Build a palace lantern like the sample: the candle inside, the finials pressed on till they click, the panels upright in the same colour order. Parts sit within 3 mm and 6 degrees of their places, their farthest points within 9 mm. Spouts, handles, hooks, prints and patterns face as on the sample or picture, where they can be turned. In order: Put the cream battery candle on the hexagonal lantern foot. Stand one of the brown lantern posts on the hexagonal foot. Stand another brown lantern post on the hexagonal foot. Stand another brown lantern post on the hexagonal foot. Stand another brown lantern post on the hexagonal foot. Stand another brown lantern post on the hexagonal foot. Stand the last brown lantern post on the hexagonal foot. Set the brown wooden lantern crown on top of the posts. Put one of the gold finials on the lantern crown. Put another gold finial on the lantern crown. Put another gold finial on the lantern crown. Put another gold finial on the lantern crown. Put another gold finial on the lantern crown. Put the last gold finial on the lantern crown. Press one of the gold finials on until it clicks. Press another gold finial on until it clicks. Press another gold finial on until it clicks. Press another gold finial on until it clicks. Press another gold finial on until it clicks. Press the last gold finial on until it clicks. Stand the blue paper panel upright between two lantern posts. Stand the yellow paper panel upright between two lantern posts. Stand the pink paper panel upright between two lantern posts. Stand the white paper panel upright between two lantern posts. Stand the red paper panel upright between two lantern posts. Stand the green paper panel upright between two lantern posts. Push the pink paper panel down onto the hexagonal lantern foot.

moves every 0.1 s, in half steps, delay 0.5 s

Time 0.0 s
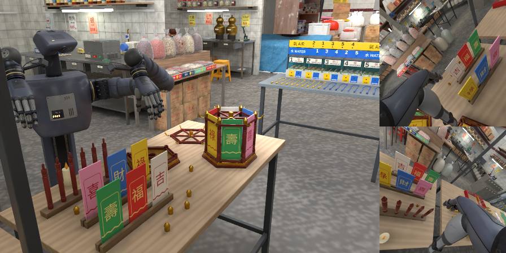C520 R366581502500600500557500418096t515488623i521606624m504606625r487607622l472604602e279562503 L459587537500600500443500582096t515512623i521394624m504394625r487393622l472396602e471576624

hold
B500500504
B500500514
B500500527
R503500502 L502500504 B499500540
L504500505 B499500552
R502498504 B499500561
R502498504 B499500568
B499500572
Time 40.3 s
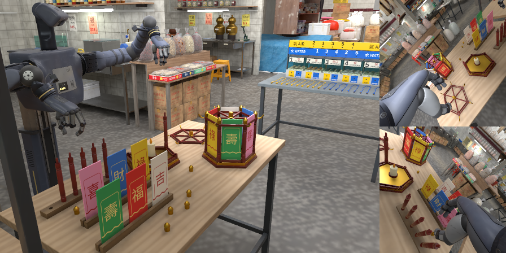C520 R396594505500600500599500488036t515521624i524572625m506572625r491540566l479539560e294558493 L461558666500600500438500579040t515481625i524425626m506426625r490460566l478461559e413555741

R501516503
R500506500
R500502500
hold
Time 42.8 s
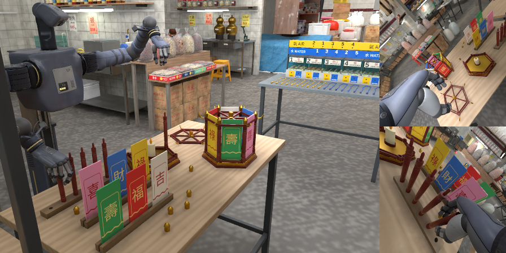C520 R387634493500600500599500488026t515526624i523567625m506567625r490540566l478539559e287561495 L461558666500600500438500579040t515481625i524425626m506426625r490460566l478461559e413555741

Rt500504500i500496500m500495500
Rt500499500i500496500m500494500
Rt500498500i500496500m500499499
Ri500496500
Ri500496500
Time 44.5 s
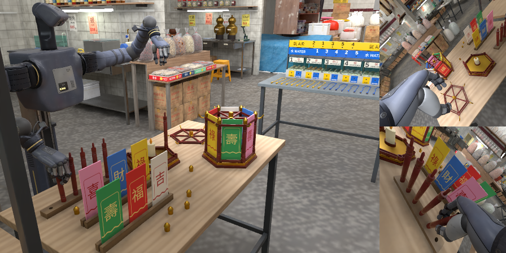C520 R387634494500600500599500487012t515530624i523556625m507558625r490540564l479539557e287561495 L461558666500600500438500579040t515481625i524425626m506426625r490460566l478461559e413555741

R566436506
R591468514
R599486532
R595492551
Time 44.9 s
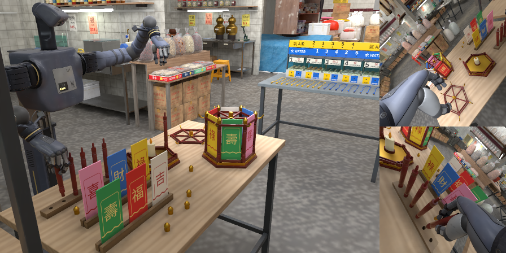C520 R387622493500600500599500487011t515530625i524554625m507558625r490541561l479540555e284561497 L461558666500600500438500579040t515481625i524425626m506426625r490460566l478461559e413555741

R587494565e599480486
R582492571e599478493
R581492572t500506498i500498499r500501499e598480499
R582494571t500506499
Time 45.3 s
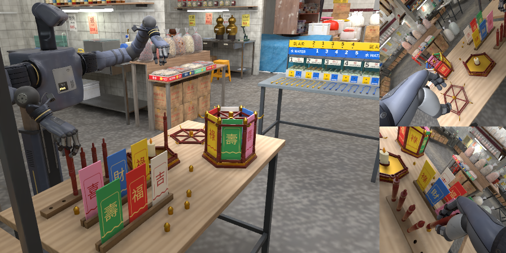C520 R401608495500600500599500488011t515530624i523555625m507558625r490541560l479540554e297559492 L461558666500600500438500579040t515481625i524425626m506426625r490460566l478461559e413555741

R582492571
R581492572
R581492572
R581492572e600488535
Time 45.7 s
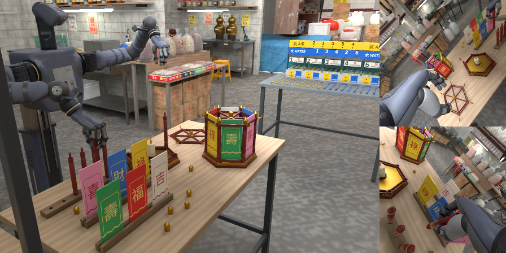C520 R418607506500600500599500488011t515530624i523555625m507558625r490541560l479540554e319555488 L461558666500600500438500579040t515481625i524425626m506426625r490460566l478461559e413555741

R581492572e596486542
R581492572e590488548
R580494570t500507498m499496498e585496552
R580492570t500506499m499496499e585494561
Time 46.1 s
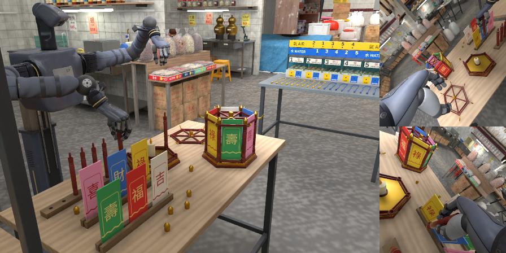C520 R438605524500600500599500487011t515530625i524555625m507558625r490542560l479540554e342552491 L461558666500600500438500579040t515481625i524425626m506426625r490460566l478461559e413555741

R581492572t500507498e581496568
R579490576m500496498r499500499l500500499e574502571
R568492581i499497499e568502574
R556498586r500501498e561500577
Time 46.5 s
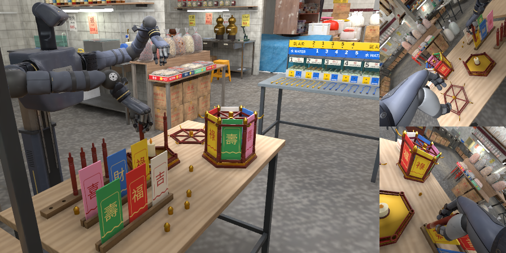C520 R454604538500600500599500487011t515530625i524555625m507558625r490542560l479540554e363549501 L461558666500600500438500579040t515481625i524425626m506426625r490460566l478461559e413555741

R538514589t500507498l500501499e549506570
R521534584e539514560
R506562557t500506499i500498500m500496499e525528537
R503578527501500498500t500505499i500499500r500499501l501500500e512542516
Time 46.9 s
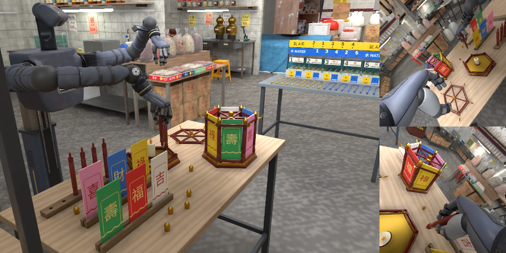C520 R472602554500600500599500488011t515531625i524555625m506558625r490542559l479540554e381549516 L461558666500600500438500579040t515481625i524425626m506426625r490460566l478461559e413555741

R500570507l501499501e504538505
R500550500e502524504
R498530499r500500501
R499514502
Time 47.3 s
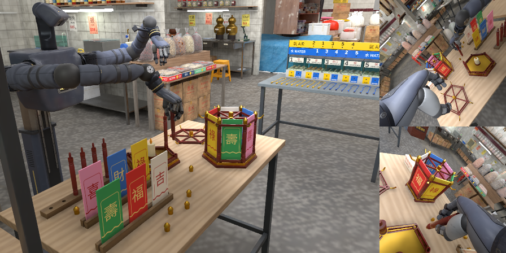C520 R483604573499600500599501488011t515531624i523555625m506558625r490543558l478541553e393550531 L461558666500600500438500579040t515481625i524425626m506426625r490460566l478461559e413555741

R500504500
hold
hold
hold
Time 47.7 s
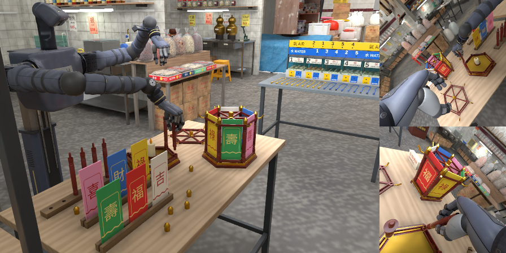C520 R483620579500600500599500488011t515530625i524555625m506558625r490542559l479541553e395558534 L461558666500600500438499579040t515481625i524425626m506426625r490460566l478461559e413555741

R503506502501500503500
R506510501501500505500
R503512502
R502512501
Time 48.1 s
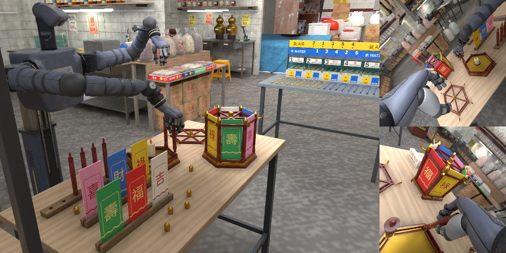C520 R483622579500600500599500488011t515530625i524555625m506558625r490542559l479540553e395559534 L461558666500600500438500579040t515481625i524425626m506426625r490460566l478461559e413555741

R500512500
R501508498
hold
Rt500507498
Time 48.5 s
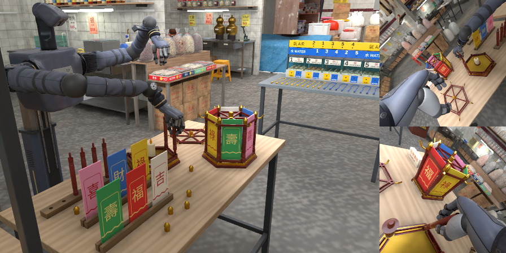C520 R484623579498600500599502488011t515530625i524555625m506558625r490542559l479540553e395560536 L461558666500600500438500579040t515481625i524425626m506426625r490460566l478461559e413555741

Rt500508498m500496498r499500499
R498504499i500498499
Rl500501499
Rr500501499
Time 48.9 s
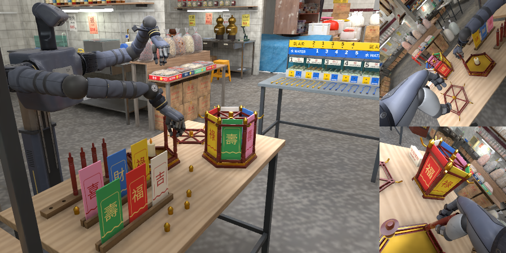C520 R484625580498600501599502488011t515530625i524555625m506558625r490542559l479540553e396561536 L461558666500600500438500579040t515481625i524425626m506426625r490460566l478461559e413555741

R500512500m499495498
R502520501
R502526501
R500528500500500500500
R498528499
R498524499
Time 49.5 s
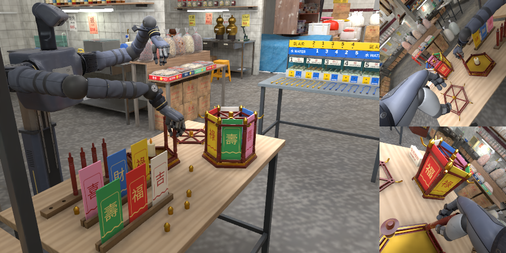C520 R484625579498600501599502488011t515530625i524554625m507558625r490542558l478541553e396561536 L461558666500600500438500579040t515481625i524425626m506426625r490460566l478461559e413555741

hold
Ri500500501r500500499
R501516498
hold
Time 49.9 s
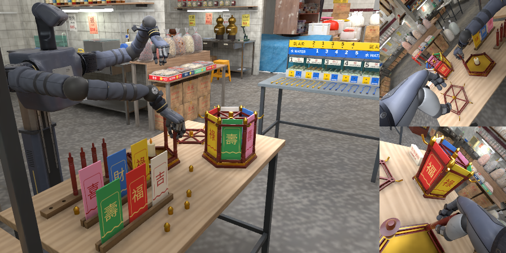C520 R485628580498600500599502488010t515530625i524554625m506557625r490543558l478541553e396563537 L461558666500600500438500579040t515481625i524425626m506426625r490460566l478461559e413555741

Ri499498499m500497499
hold
hold
R501516498
hold
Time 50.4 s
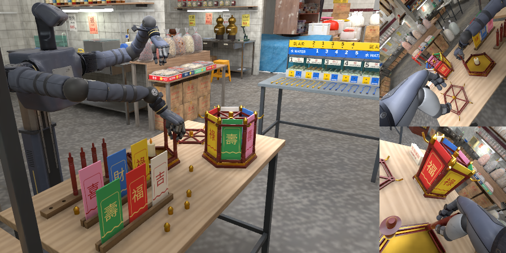C520 R485629580498600501599502488010t515530625i524554625m506557624r490543557l478541552e396564537 L461558666500600500438500579040t515481625i524425626m506426625r490460566l478461559e413555741

hold
R501514498t499506499i500499500
Rt500502500i500499500m500499500
R501512498t500499500i500501500m500501500
Rt500498500i500503500m500502500
R499512497t500497500i500504500m500504500
R499508497t500496499i500505500m500505500
R499494497t500490499i500516500m500513500r500498503l500498502
R498474499t500493499i500515500r500498504l500499504
R500444500t500497500r500497504e500462493
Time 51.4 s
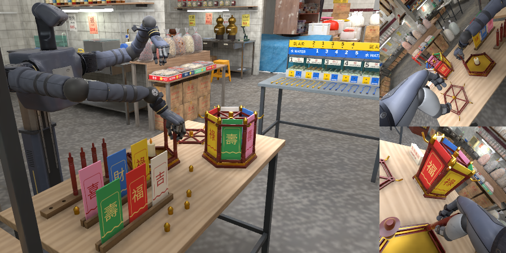C520 R485629580498600501599502488012t516528625i523553625m506558625r490542557l478541552e396564537 L461558666500600500438500579040t515481625i524425626m506426625r490460566l478461559e413555741

R500420500r500500505l500500503
R498410499t500502500r500500504
R498408499i500501500l500500502
R494408494r500500502
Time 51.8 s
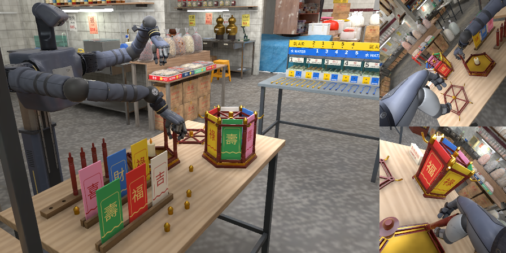C520 R485628579498600501599502488029t515521624i524564625m506567625r490541559l478540553e396564537 L461558666500600500438500579040t515481625i524425626m506426625r490460566l478461559e413555741

R485412487e487448486
R457436466500504500500
R430466445500506500500l501499501
R416488430500506500500
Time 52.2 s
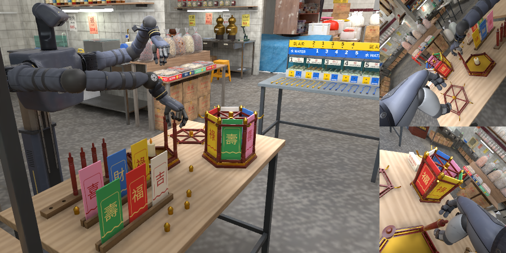C520 R485613579498600501599502488036t515521624i523572625m506572625r490540564l478540557e395555536 L461558666500600500438500579040t515481625i524425626m506426625r490460566l478461559e413555741

R413496426500506500500
R414502429500508500500e428490426
R415502432502508501500
R415502432501506503500
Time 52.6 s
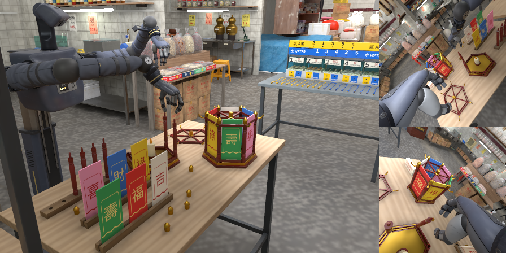C520 R478595574498600500599502486036t515521624i524572625m506572625r490540566l478540558e391545530 L461558666499600500438500579040t515481625i524425626m506426625r490460566l478461559e413555741

R413502431499506502500
R412502428500508500500
R414502429500508500500e404502454
R414502429499506502500
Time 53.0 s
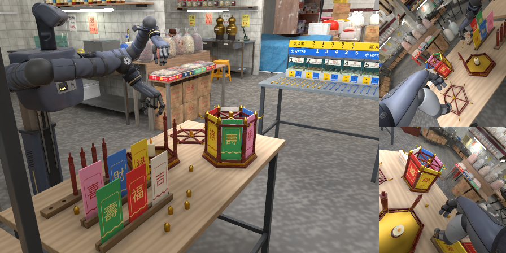C520 R462594560499600500598501481036t515521624i524572625m506572625r490540566l479539559e376543512 L461558666500600500438500579040t515481625i524425626m506426625r490460566l478461559e413555741

R415500432499506502500
R415500432500508500500
R415502432500508500500
R413502431499506502500
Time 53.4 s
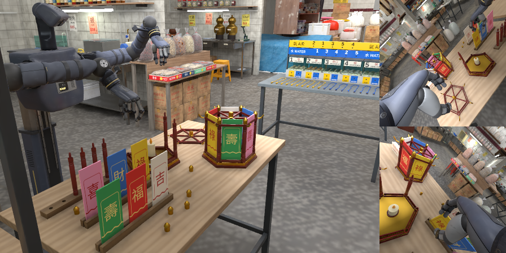C520 R441594543500600501597500475036t515521624i524572625m506572625r490540566l479539559e357544498 L461558666499600500438500579040t515481625i524425626m506426625r490460566l478461559e413555741

R416500430499506502500
R416500430500506500500
R418504434500506500500
R428526444500506500500
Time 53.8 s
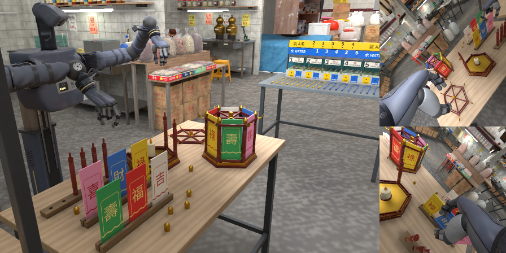C520 R422594528500600500595500470036t515521624i524572625m506572625r490540566l479539559e334547490 L461558666499600500438500579040t515481625i524425626m506426625r490460566l478461559e413555741

R446546457499506502500
R470550476
R491546492
R501532498
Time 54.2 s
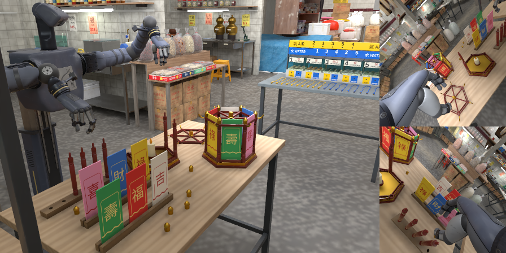C520 R406594514500600500594500466036t515521624i524572625m506572625r490540566l479539559e309554489 L461558666499600500438500579040t515481625i524425626m506426625r490460566l478461559e413555741

R502516501
R500506500
R500502500
hold
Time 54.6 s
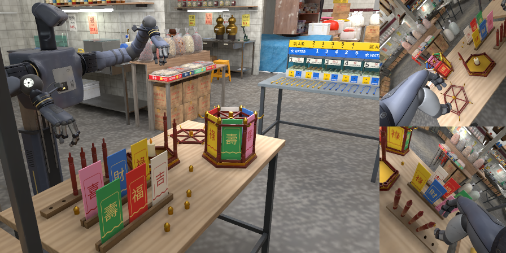C520 R393603504500600500593500463036t515521624i524572625m506572625r490540566l479539559e293559493 L461558666500600500438500579040t515481625i524425626m506426625r490460566l478461559e413555741

hold
R502514501t500503500i500497500m500497500
R503532499t500504500i500496500m500496500
R503550499501500498500
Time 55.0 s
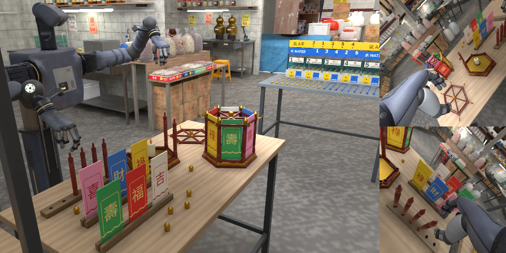C520 R394607504500600500593500463036t515521624i524572625m506572625r490540566l479539559e292559493 L461558666500600500438500579040t515481625i524425626m506426625r490460566l478461559e413555741

R500562500i500500501m501500500
R500570500t500506499i500498500m500498500r500500498l500500498
R500570500t499500500i500499500m500500501r500500501l500500501
R500558500t500504499i500497499m500497500r500500499l500500499
R499544502500500500500t500499500i500499500m501500500r500500501l500500501
